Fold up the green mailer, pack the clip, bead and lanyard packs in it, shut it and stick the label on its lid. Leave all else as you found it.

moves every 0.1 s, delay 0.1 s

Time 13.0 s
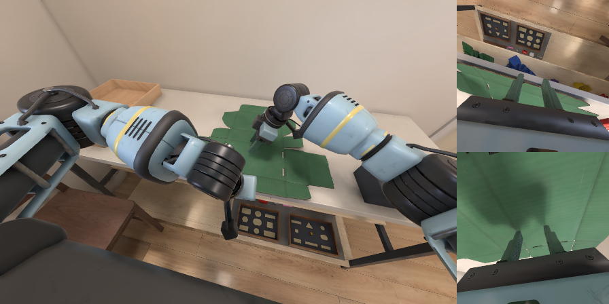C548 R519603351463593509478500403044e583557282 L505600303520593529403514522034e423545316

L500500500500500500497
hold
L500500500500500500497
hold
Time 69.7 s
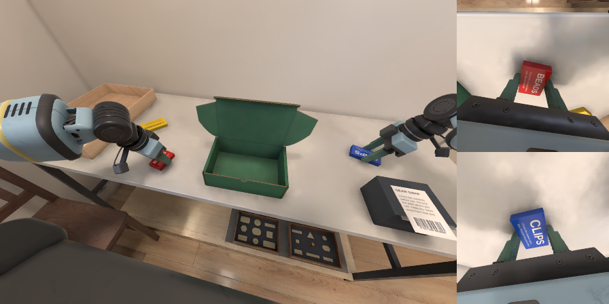C548 R623607344475595518443500418054e619545260 L441605339513595528410500543049e368542285

R483468494500505500500 L516466497500496500500e508485510
R469477489499509500500 L531474493500494500500
R459485485499513500500 L543479491500492501500
R452488482500515500500 L549482491500491500500
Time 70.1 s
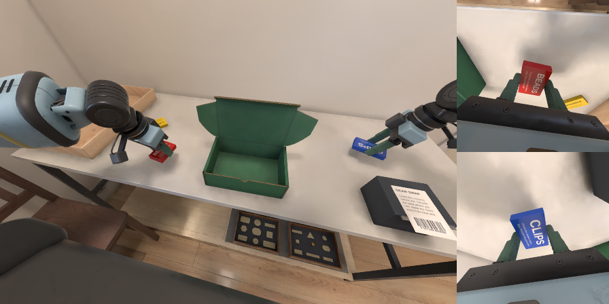C548 R616595342476595519437500422054e623537254 L448592337512595529408500539049e372537289

R447489479500517500500 L536488493500494500500
R445489478500518500500e505482487 L516495497
R444489477499519500500 L502499499
R444489477499520501500
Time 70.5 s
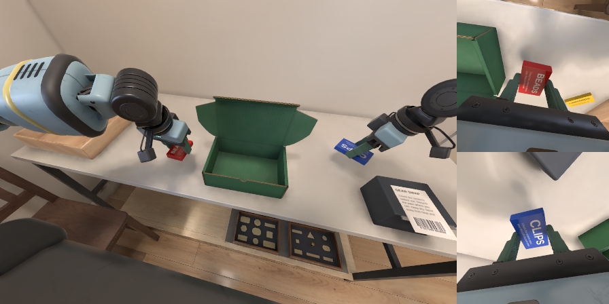C548 R593590334482595525420501440054e627531246 L462587335509595529405499530049e383533299

R445490479500521501500
R445490481500522500500e486482515
R443491483499523500500e478478523
R442491487500523501500e470477529
